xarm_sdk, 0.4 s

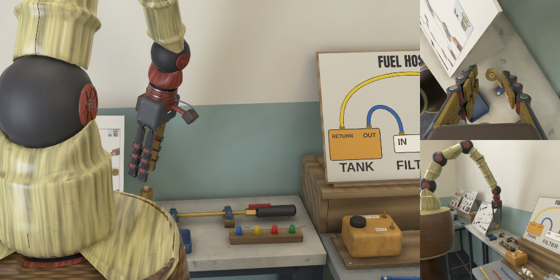R 593 -73 156, 12 24 -96, 89 -46 0, 42. Camera -774 -200 748, 93 -1 -36, -2 -100 -1
arm.set_servo_cartesian([593.0, -73.1, 155.5, -179.9, -15.3, 62.5])
arm.set_gripper_position(271)

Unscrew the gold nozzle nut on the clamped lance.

arm.set_servo_cartesian([592.8, -74.5, 142.2, -179.9, -15.3, 62.5])
